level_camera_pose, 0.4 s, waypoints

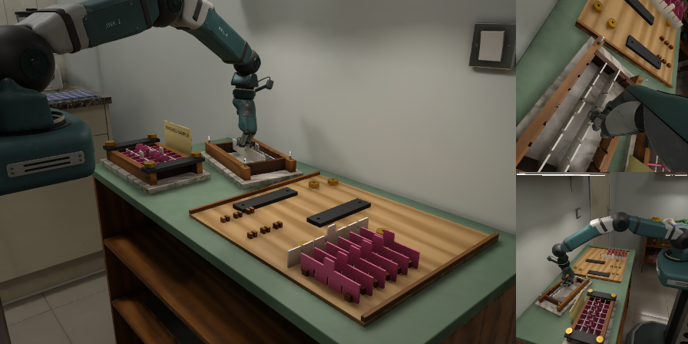R -50 360 1292, -25 85 46, 18 51 -84, 0, tips 37 57 116, 20 45 119, 5 40 110. Base. Camera 1254, 0 33 94, 100 1 0
R487590573475585546518551416000t500500500i500500500m500500500 B500500500

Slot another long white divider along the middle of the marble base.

R487593573475585546518551416000t494503499i500497498
